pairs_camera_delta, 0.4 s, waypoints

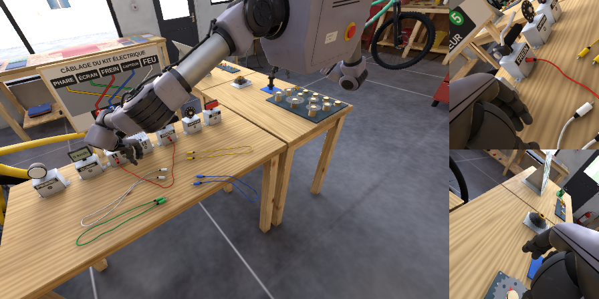R 334 -452 1238, 6 78 62, -57 -48 66, 96, tips 15 -12 123, 26 105 124, 5 106 125, -16 106 122, -40 102 103. L -379 44 898, 10 77 63, -8 63 -77, 23, tips 15 -28 124, 22 -66 125, 5 -66 125, -11 -40 66, -27 -38 60. Base. Camera 672, -7 -77 -63

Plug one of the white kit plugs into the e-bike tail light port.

R: position x=+0 y=+0 z=+0 rotation rx=+0.1 ry=-0.1 rz=+0.1 | L: position x=+0 y=+0 z=+0 rotation rx=+0.1 ry=-0.1 rz=+0.1 grip=+1 thumb thumb_x=+0 thumb_y=+0 thumb_z=+0 index index_x=+0 index_y=+0 index_z=+0 middle middle_x=+0 middle_y=+0 middle_z=+0 ring ring_x=+0 ring_y=+0 ring_z=+0 little little_x=+0 little_y=+0 little_z=+0 | base forward=-49 left=-35 turn_left=+0.2
